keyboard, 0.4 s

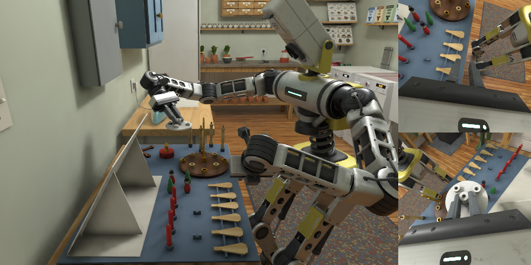R -83 329 1004, 57 64 -51, -66 0 -75, 18. L 133 401 695, -1 71 70, 100 0 1, 21. Base. Camera 562, 0 35 94, 100 0 0

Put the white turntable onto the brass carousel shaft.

R> d28 r24 s4 q11 x18
